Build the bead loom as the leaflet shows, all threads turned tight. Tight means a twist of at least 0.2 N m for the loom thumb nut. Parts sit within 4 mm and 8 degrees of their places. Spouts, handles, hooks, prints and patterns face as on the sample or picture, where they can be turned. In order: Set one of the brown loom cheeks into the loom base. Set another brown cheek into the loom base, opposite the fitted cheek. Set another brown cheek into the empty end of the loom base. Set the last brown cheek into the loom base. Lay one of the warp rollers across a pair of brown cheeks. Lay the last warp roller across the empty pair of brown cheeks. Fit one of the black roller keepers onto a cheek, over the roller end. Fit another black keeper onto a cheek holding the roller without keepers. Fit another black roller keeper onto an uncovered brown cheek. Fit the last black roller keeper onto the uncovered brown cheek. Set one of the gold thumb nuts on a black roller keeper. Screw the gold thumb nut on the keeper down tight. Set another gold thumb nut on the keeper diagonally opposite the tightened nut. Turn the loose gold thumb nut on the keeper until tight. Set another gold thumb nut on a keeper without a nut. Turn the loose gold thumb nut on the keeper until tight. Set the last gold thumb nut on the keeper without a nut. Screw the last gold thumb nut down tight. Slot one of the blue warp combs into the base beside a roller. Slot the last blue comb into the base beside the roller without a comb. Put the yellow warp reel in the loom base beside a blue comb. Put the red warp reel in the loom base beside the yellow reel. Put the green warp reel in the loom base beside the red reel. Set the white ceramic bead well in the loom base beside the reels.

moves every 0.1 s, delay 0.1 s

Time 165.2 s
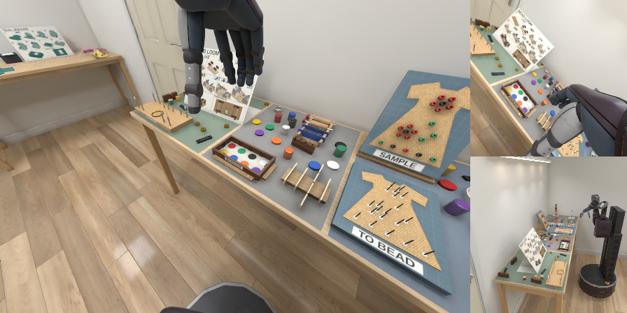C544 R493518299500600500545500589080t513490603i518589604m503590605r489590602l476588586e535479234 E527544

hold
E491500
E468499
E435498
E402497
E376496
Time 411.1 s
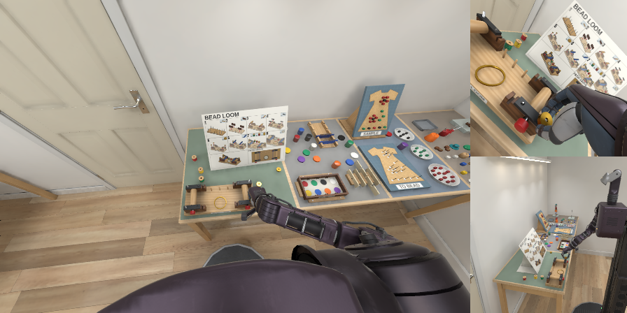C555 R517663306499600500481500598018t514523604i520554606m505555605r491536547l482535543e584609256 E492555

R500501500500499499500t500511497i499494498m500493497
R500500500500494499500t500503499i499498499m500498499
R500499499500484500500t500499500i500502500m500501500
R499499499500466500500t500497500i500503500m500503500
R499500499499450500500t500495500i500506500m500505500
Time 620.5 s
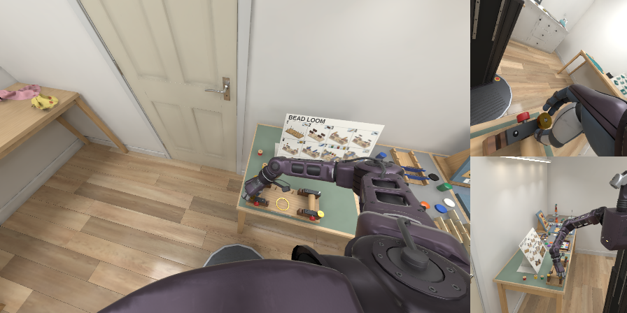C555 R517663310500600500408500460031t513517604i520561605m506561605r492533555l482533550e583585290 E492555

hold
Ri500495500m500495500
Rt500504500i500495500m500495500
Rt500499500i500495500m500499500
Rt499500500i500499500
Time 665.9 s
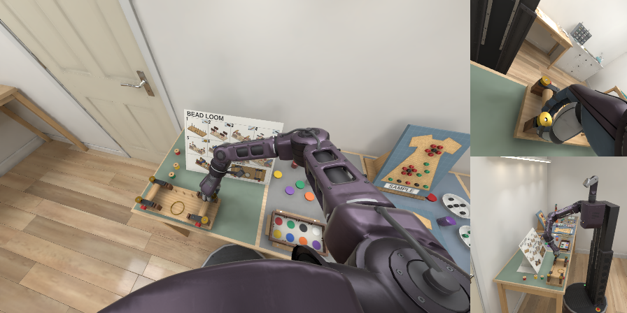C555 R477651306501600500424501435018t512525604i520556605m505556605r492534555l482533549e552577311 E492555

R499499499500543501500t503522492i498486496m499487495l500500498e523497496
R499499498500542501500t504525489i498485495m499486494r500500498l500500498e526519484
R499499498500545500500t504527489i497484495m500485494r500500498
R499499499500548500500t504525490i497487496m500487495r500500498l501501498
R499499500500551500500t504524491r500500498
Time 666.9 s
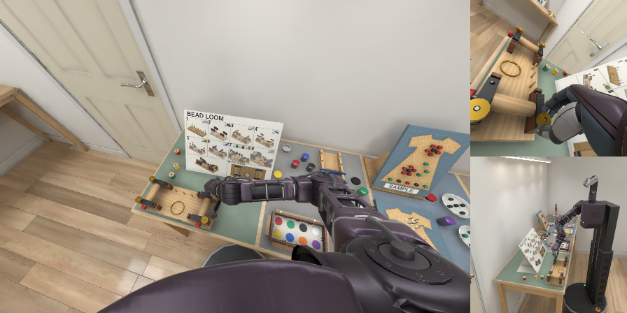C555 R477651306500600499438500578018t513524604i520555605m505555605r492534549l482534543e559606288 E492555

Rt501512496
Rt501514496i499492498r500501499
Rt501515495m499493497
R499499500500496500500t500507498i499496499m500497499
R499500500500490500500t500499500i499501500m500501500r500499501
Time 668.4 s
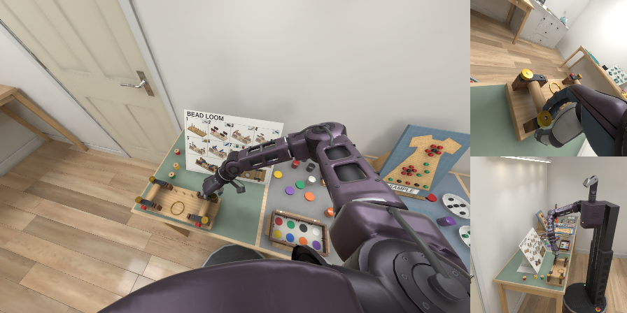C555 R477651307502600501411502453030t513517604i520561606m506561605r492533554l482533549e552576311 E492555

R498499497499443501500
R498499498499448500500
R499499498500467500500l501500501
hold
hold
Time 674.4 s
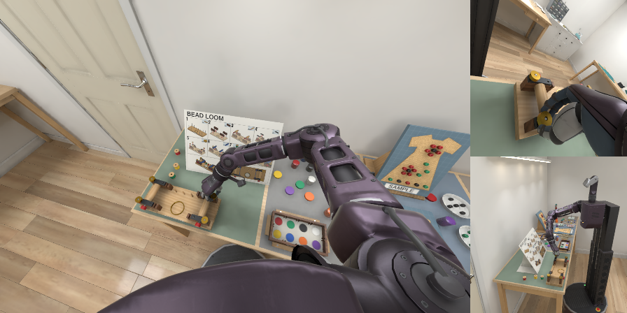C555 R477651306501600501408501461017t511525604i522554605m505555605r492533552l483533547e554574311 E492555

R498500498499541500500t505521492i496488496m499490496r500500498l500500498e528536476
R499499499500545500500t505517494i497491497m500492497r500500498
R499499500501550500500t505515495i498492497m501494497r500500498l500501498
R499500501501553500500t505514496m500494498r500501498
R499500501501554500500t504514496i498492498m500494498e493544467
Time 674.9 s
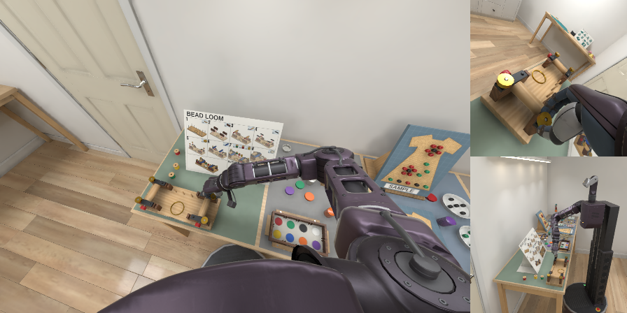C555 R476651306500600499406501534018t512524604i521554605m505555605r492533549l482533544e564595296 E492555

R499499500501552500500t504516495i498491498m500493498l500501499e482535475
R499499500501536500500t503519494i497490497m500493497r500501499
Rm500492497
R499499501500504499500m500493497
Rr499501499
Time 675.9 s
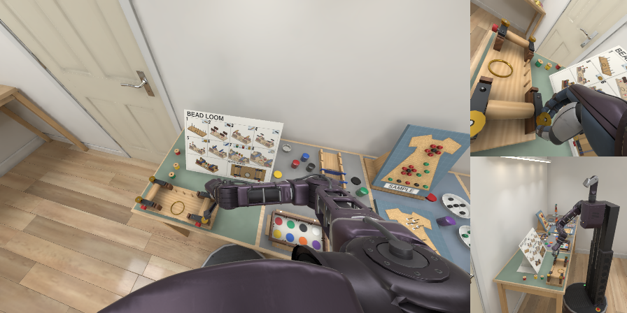C555 R476651306500600500435500576021t513522605i520555606m505555605r492535547l482535543e560602291 E492555

R500501499500447499500t500496500i500505500m500505500e512456533
R500500499499442500500m500503500
R500500499499445500500t500499500i500503500m500502500r500499502l500499502
R499499500499453501500r499500504l500499504
R500499501500460500500t499500500m500501500r499499504
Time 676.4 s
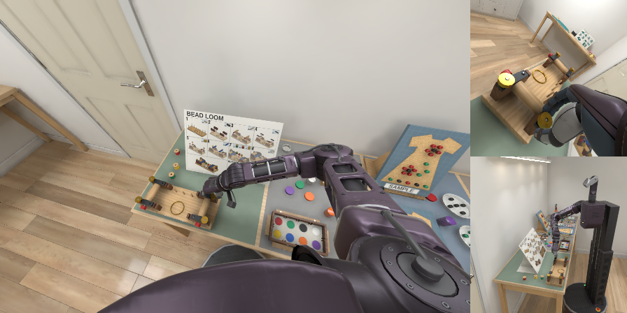C555 R476651305501600500400501499030t513518604i520561606m505560605r492534548l482534544e558578308 E492555

R500499503500463500500e479482512
R499500501500458499500r500501503l500500501
R499499498499451500500r500501503l500500501
R499499497499446501500l500500501
R498499498499443501500r500500502l500500501
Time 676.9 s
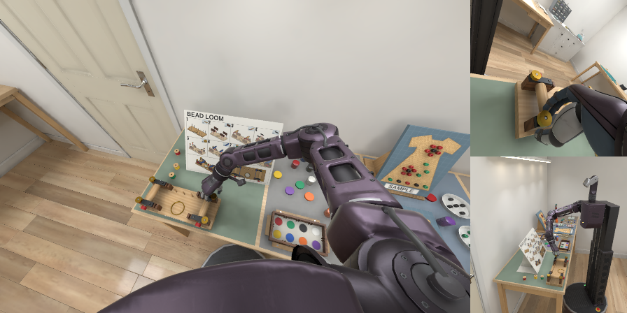C555 R477651307501600501427501432031t512518605i520561606m505561605r492534554l482534547e546578311 E492555

R498499498500456500500l500500501
R499499498500478500500l500500501
R500500499
Rl501500501
hold
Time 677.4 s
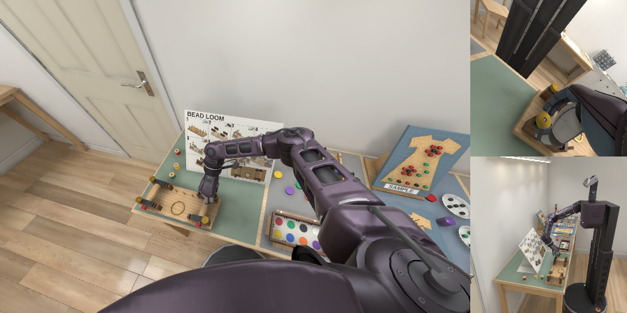C555 R477651306500600500468500405031t512518605i520561606m505561605r492534555l481534549e538579311 E492555

Rt500505500i500494500m500496500l501499501
R499500499500502499500
R499500499500504500500t500505500i500494500m500496500
R500500499500508500500t500505500i500496500m500496500
R500500499501514500500t501508498i499495499m500497499e511496502
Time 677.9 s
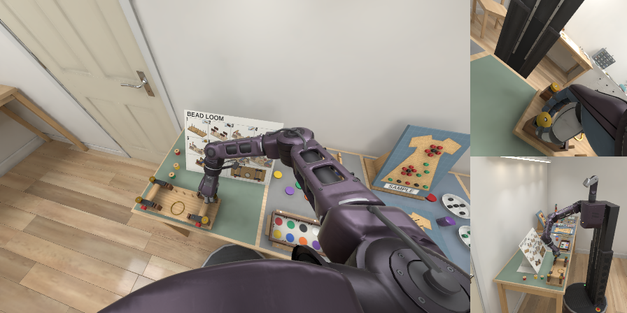C555 R476651306500600500464500407022t512521605i520556606m505557605r492534555l482533550e539579311 E492555

R500500499501523500500t502520493i499490496m500492496r500500498l500500498
R499500500500532500500t504528488i498486494m500488494
R500499500500542500500t504525490i498487495m500489496r500500497
R499499499500547500500t504526489i497485495m499488495l501500498e530490499
R499499499500545500500i497484495m499487495r500500498
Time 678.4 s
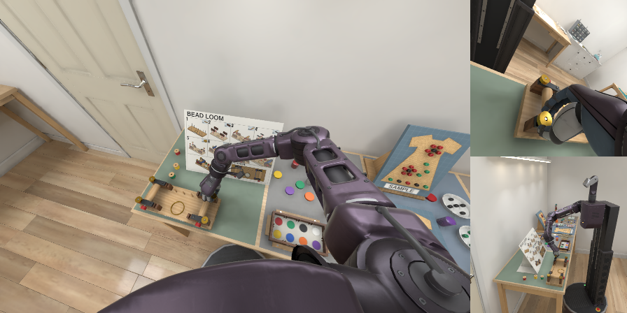C555 R477651306501600501422501437017t512525604i521555605m506556604r492534553l482533548e551576311 E492555

R499499499500540500500t504524490i497485495m499488495r500500498l501500498e517490500
R499499499500538500500t504522492m500489496r500500498l500500498
R498499498499539501500t504520493i498486496m500490497r500500498
R498499499500541501500t504519493i499488496m500491497r500500498l500500498
R499500500500547500500t504518494i499490497m500492497r500500498l500501498
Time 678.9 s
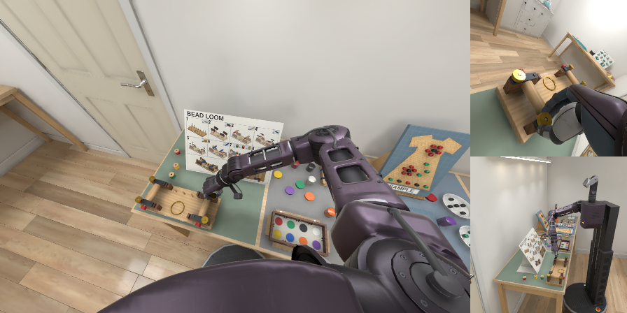C555 R477651306501600499400501501018t511524604i520554605m505555605r492534550l482533545e561582306 E492555

R499500500501551500500t504516495i498491497m500494497r500501498
R499499500501554500500t504514496i498492498m500494498
R499499500501553500500m500495498l500501500
R499499500500539500500r499501499e484527481
Rl500501500
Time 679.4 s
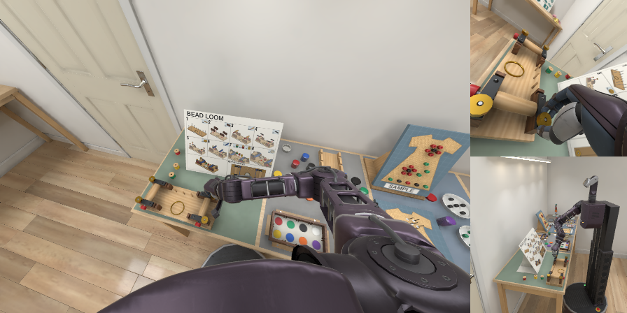C555 R476651306499600499435500576018t512524604i520554606m505555605r492535548l482534543e559603290 E492555

Rm500494498l500501499
hold
hold
R499500500500495499500t502509498i499495499m500497499
R499500500500486499500t500502500i500499500m500499500
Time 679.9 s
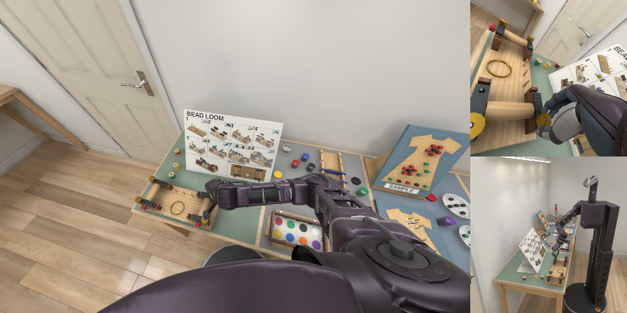C555 R476651306499600499441500581018t512523604i520554606m505555605r491535547l482535542e559603291 E492555

R499500500500468499500t500498500i500502500m500502500
R499500499500451500500t500497500i500504500m500504500
R499500498500443500500t500495500i500507500m500506500r500500501l500500501e506449536
R500500499499443500500m500505500r500498503l500499503
R500499501499451500500t500498499i500503499m500502500r500499505l501498505
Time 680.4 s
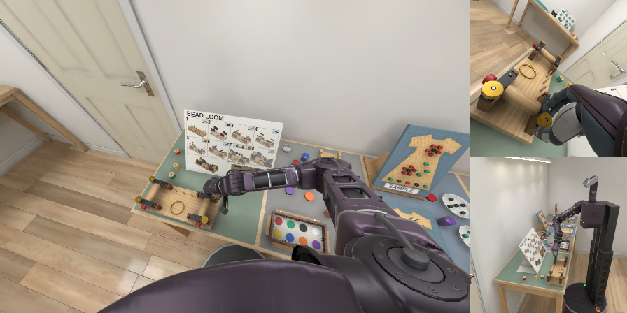C555 R476651305501600500403501524029t513519605i520560606m505560605r491535548l482535543e561585304 E492555

R500499502499460501500t500500499i500500499r500499503l500499503
R500499502500465500500m501500500r500500502l501498503e474468519
R500500502501463499500r500500502l501499502e483498505
R499500499500456500500l501499502
R499499497499449501500r500500502
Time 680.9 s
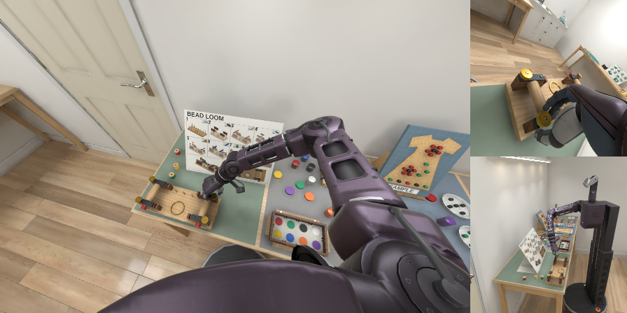C555 R477651307502600501411502455030t513518604i520561605m505561605r491534553l482532548e551575312 E492555

R498499497499444501500r500500502l500500501
R498499498500446500500
R498499499500465500500
Rr500500501l500500501e487498501
hold
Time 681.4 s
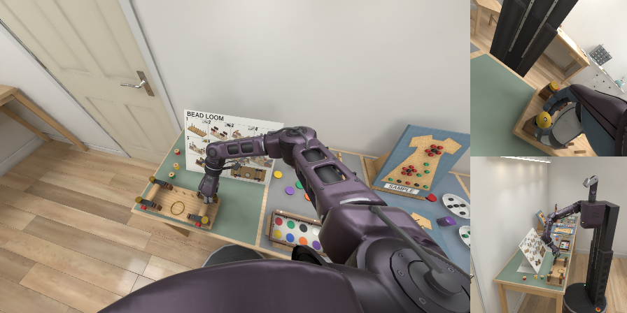C555 R477651306500600500467500406030t513518604i520561605m506561605r491534555l482532549e538578312 E492555

hold
Rm500499500
R499500499500501499500t500503500i500496500m500495500
R499500499500503500500
R500500499500507500500t500503500i500496500m500495500
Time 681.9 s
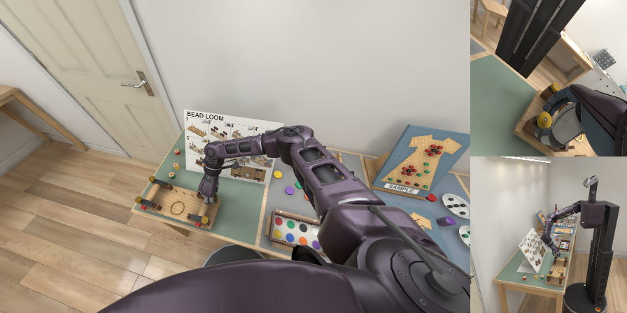C555 R477651306501600500466500406027t513519604i520559605m506558605r491534555l482532550e538578312 E492555

R500500500500512500500t500503500i500496500m500496500
R500499500500521500500t500502501i500496500m499500500
R500500500501530500500t500503501e525496500
R501500500501540500500t500501501i499501500
R500500500500547500500t501510497i498494498m500493498r500500499l500501499
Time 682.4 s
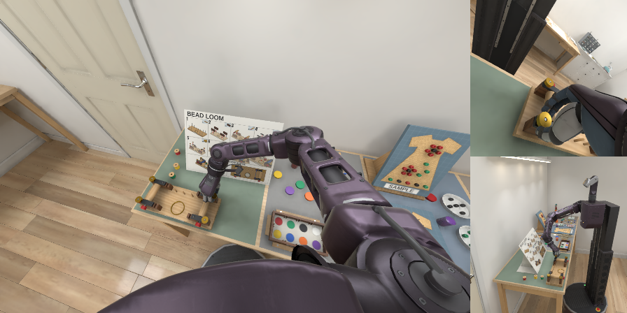C555 R477651306501600501436501423022t513522605i521556605m505557605r491534555l482532550e547577312 E492555

R500500500500547500500t502521492i498488496m500487495r500500497l501500498e523485501
R499499499500541500500t503526489i498484495m500484494e516487501
R499499499500537500500l501500498e520505493
R499499498500538501500t503525489i497484495m499484493r500500498l501500498
R499499499500541501500t502518494i498490497m500489496r500500498
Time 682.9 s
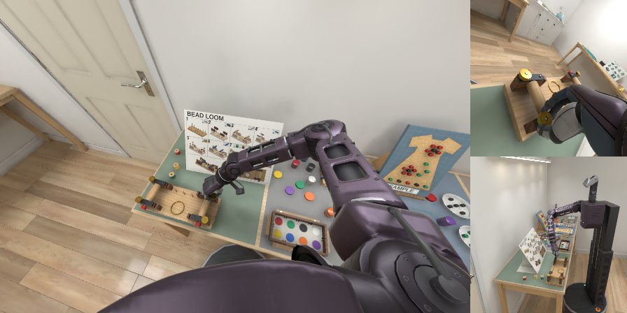C555 R477651306501600500401501485017t513525604i521555605m505555605r492534553l483533548e559578309 E492555

R499499500500546500500t502516494m500490496r500500498l500500498
R499499500501550500500i498491497r500500498l500500498
R499499501501553500500r500500498
R499499501501553500500t503516495r500501498l500501498
R500499501501541500500m500491497r500501498
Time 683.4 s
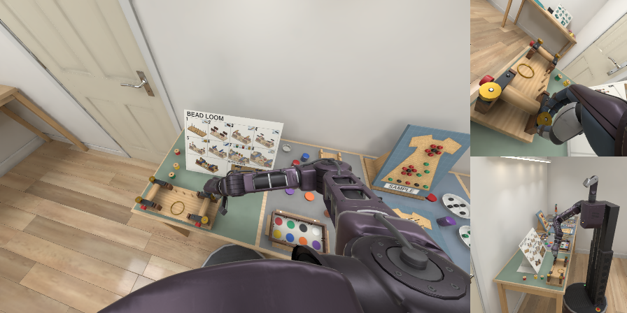C555 R477651306500600499421501562018t512524604i520555605m505555605r492534550l482533545e561601292 E492555

R500499500501522500500t502512497i499494499m500494498
Rr500501499l500501499
Rr500501499
Rt500514496i498493498m500493498
R499499500500498500500t500510497i499495498m500495498
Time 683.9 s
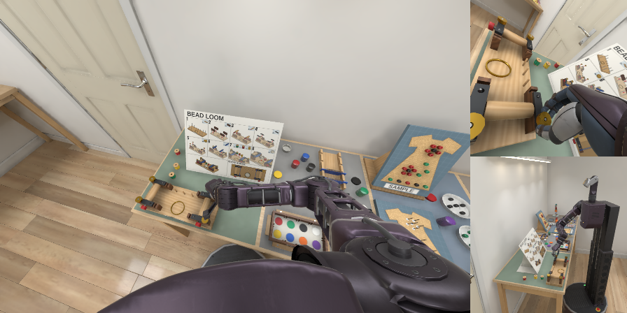C555 R477651306500600500442500581018t514524604i521555606m505555605r492535548l482534543e559605289 E492555

R499499500500493500500t500503499i500498499m500498499
R500500500500484500500t500499500i500501500m500501500e508486511
R500500500500466499500t500497500i500504500m500504500
R499500499499450499500t499495500i500507500m500506500r500499501l500500501
R499500498499442500500t499495500i500506500m500506500
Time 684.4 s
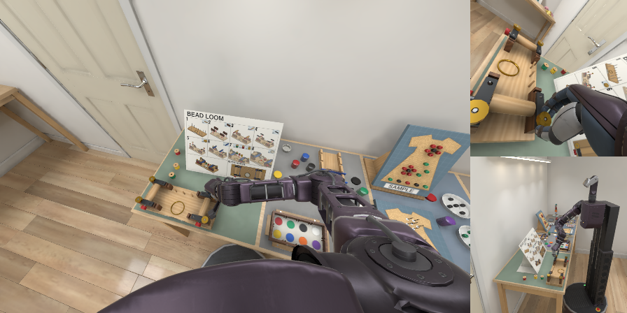C555 R477651306501600500419501558024t514521604i521558605m505557606r492535547l482534543e563596296 E492555

R499499498499443501500t499497500i499503500m500503500r500499505l500499504e490441542
R499499500499451501500t499499500i499500500r500500504l500499503
R500499502500459500500r500500503e472450531
R500499502500464500500i500499500r500500502l501499503e477474516
R499499501500462500500e484503503
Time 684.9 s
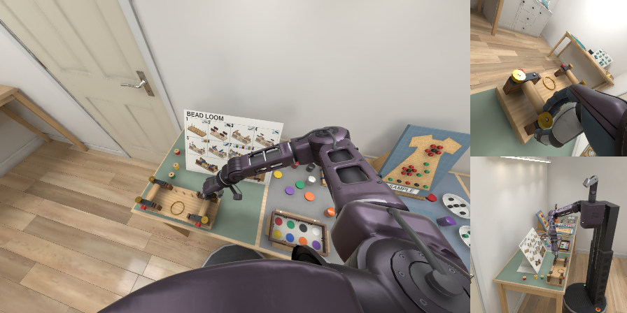C555 R477651306501600500403501477032t513517604i520562605m505562606r492534552l482533547e554573312 E492555

R499499499500454500500r500500502
R499499497499448500500r500500502l500500501
R498499498499443501500l500500501
R498499499499449501500
R499499499500469500500e472499502
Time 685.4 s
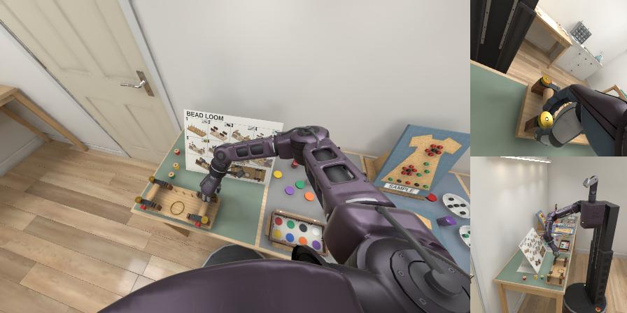C555 R477651306500600500452500412031t513517604i520561605m505562606r492534555l482533550e540579311 E492555

hold
R500500499
hold
Rt500503500i500496500m500496500
R499500499500501500500t500505500i500495500m500494500
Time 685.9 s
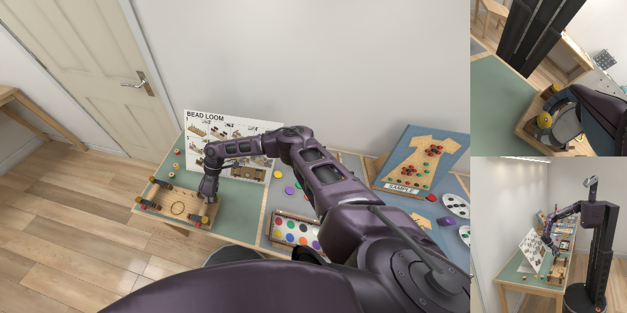C555 R477651306500600500468500405031t513517604i520561605m505562606r492534555l482533550e537578312 E492555

R499500499500503500500i500494500m500494500
R500500499500506500500t500504500i500495500m500495500
R500500499500510500500t500504500m500499499
R500500499500519500500t500502499m500497498
R500500500500529500500t502514496i499492497m500491496r500500499l500501499
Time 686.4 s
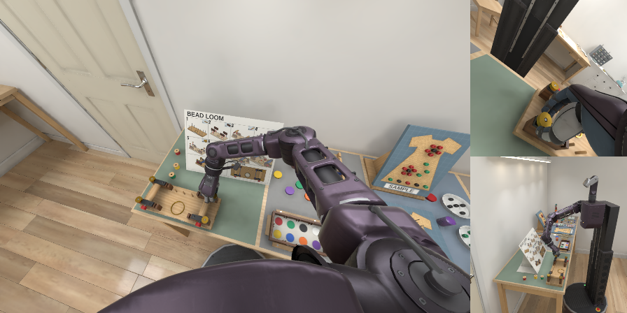C555 R477651306500600500458500409021t512522605i520555606m505556606r492534555l482533550e541578312 E492555

R500500500501539500500t503523491i498487495m499487495r500500497l500500498e530495499
R500500500501546500500t504525491i498487495m499486495l501500498
R500499500500540500500t504525490i497486495m499486494l501500498
R500499500499526501500r500500498l501500498
R499499500500516500500t503523492i497487496m500487495r500500498l500500498e506491502
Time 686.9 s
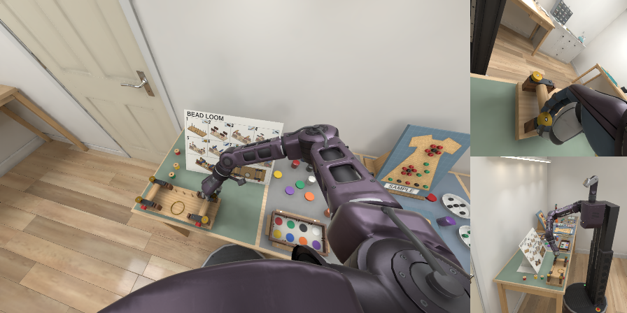C555 R477651306501600500412501452017t512525604i520554605m504555605r492534552l483533547e553576311 E492555

R499499500500513500500t503521492i498488496m500488495r500500498l500500498
R499499500500513500500t503519493m500489496r500500498l500500498
R500499499500513500500t502517495i499490497m500491497r500500498e507501498
R500499499500513500500t501515495m500492497r500501498l500501498
R499500499500513500500t501513496i498491497e510511493
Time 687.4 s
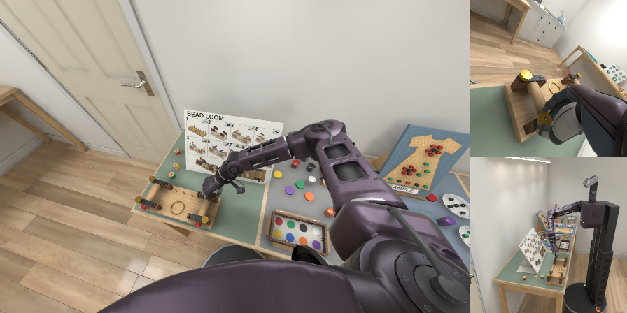C555 R477651306500600500403500474018t513524604i520555605m504555605r492534549l482533545e556574311 E492555

R499500499500520499500t501512496m501492497e517524485
R499500499500532499500r499501499l500501499
R500500499501543500500t502517495m500491497
R500499500501550500500t503519494i499490497m499490496
R500499500501553500500r500501499
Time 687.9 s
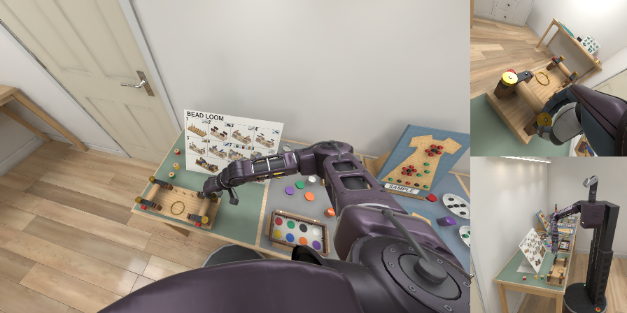C555 R477651306501600499403501524018t512524604i520554605m505555605r491535547l482535543e564592299 E492555

R500500500501554500500e489541469
R500499500501547500500
R500499500501528500500
hold
hold
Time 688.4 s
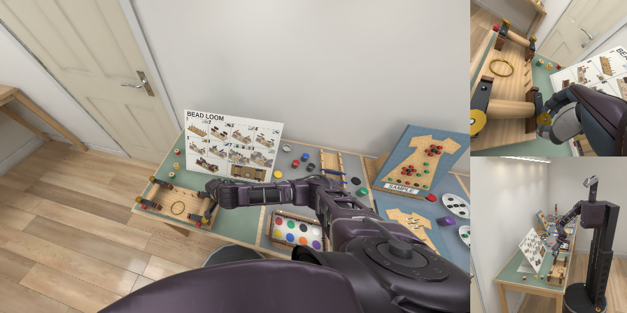C555 R477651306500600500442500581018t513524604i521554605m504554605r492536547l482535543e559605289 E492555

R500500500500494500500t501515495i498491497m500493497
R499500500500485500500t500506498i499496499m500497499
R499500500500467499500t500499500i500501500m500501500e514474521
R500500499500450499500t499498500i500503500m500503500
R500500498499442499500t499496500i500505500m500505500
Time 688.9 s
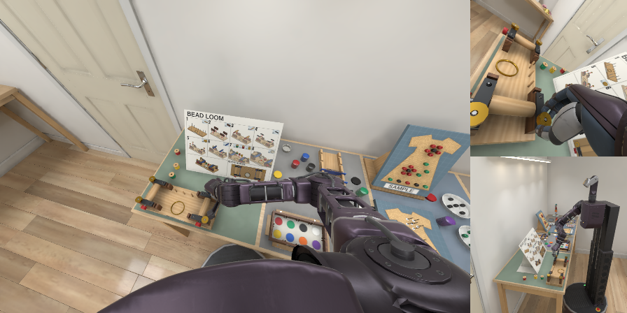C555 R477651306501600500421500561020t514522604i521556605m504555605r492536547l482535543e563597296 E492555

R499500498499441500500t499496500m500504500
R499499499499449501500t500497500e479441540
R499498501499458501500t500499500m500501500
R500498503500464500500i500501500m500501500r500500501l500498502e475467520
R500499503501462500500t500499500m501501500r500498505l500499504e485499504
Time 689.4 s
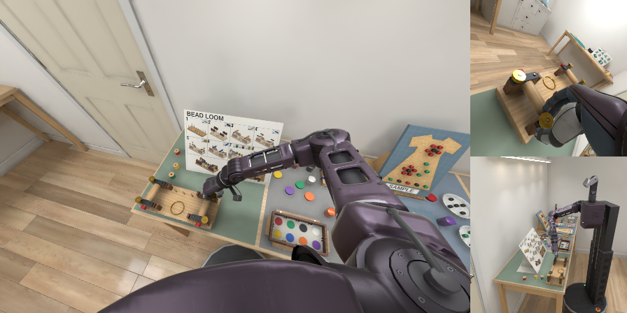C555 R477651306501600500402501479029t513519604i520560605m504560605r492536547l482535543e554573312 E492555

R499499500500455500500r500499504
R499499499499448501500t499499500r500498504l500500502
R498498499499443501500r500498503l500500501
R498499499499448500500l500500501e458503502
R498499498500467500500r500500502
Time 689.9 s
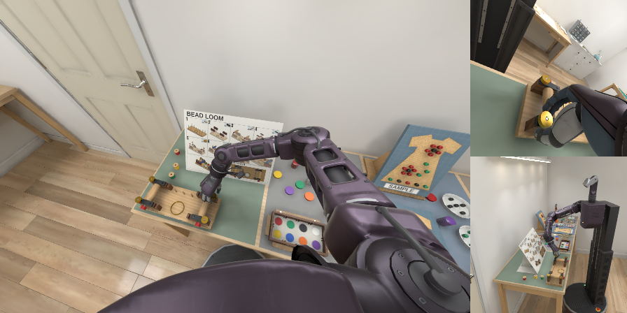C555 R477651306500600500450500413030t513518604i520561605m505561605r492533553l482533547e540579311 E492555

Rr500501502l501499503
R501500499r500501502
Rl500500501
Rl500500501
hold
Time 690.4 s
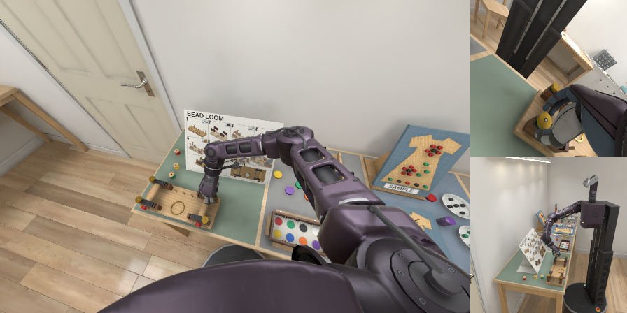C555 R477651306500600500468500405030t512518604i520561605m505561605r492534555l482533549e537578312 E492555

Rt500504501i499495500m500495500
R500500499500502500500
R500500499500504500500t500504500i500494500m500495500
R499500499500508500500t500505500i500496500m500496500
R499500500500513500500t501507498i500497499m500497498
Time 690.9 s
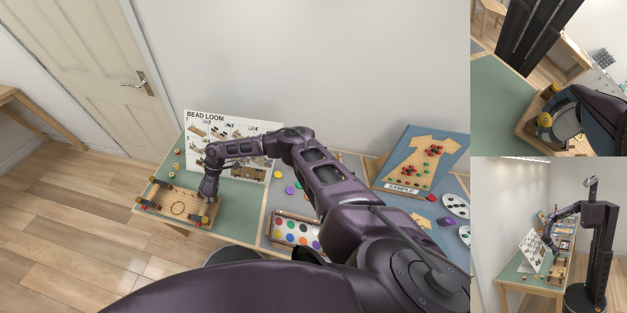C555 R477651306500600500464500407022t513521605i520556606m505557606r492534555l482533550e539579312 E492555

R500500500500522500500t502518494i499492497m500492496r500500498l500500498
R500500500500533500500t503528489i498487495m499487494l501500498e526495500
R500499499500543500500i498486495m499486494r500500497
R499499499501548500500t503527489i497485495m499485494l501501498
R499499500501546500500t504526489r500500498
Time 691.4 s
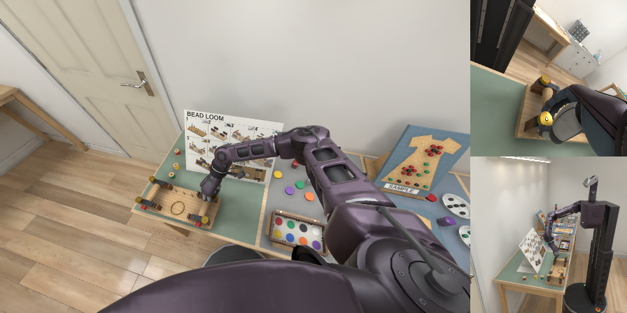C555 R477651306501600500422501437017t512525604i521555605m505556605r492534553l483533548e551576311 E492555

R499499499500541500500t504524490i497486495m500486494r500500498l500500498e521498496
R499499498499540500500t503522491i498487496m500488495r500500498l500500498e526522484
R499500499499543500500t502521492r500500498
R499500499500547500500t502519493i499490497m500490496r500500498l500500498
R499499500501550500500t502518494r500500498
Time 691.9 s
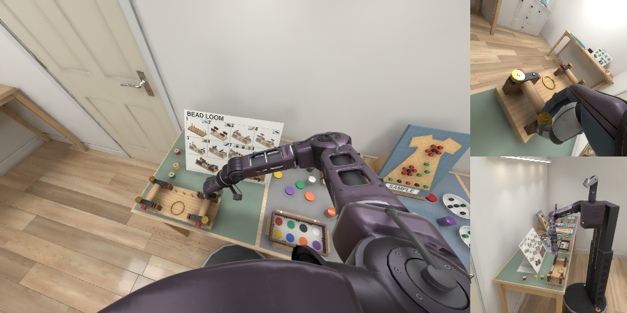C555 R477651306501600499400501506018t513524604i520555605m505555605r492534550l482533545e562586303 E492555

R499499500501553500500m500491497l500501498
R500499501501554500500t502517494i498491497r500501498e490543467
R500499501501548500500e483533476
R500499500501529500500t501517495l500501499
Rt501518494i499489497r499501499
